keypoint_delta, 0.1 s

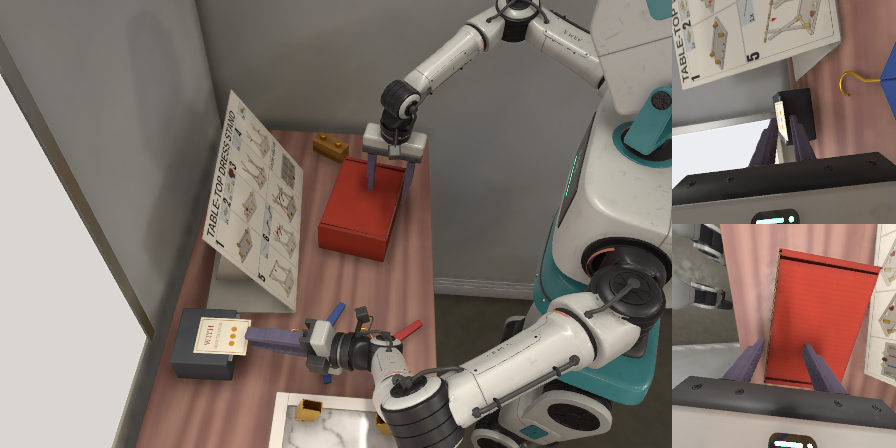R 123 973 890, -2 100 1, -96 -2 27, 70. L -154 985 508, -94 24 26, 24 97 -2, 22. Base. Camera 1066, 0 78 63, 100 0 0

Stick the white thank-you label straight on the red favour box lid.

R499504500500498501508501499 L487502502500501499499501499 B500500500
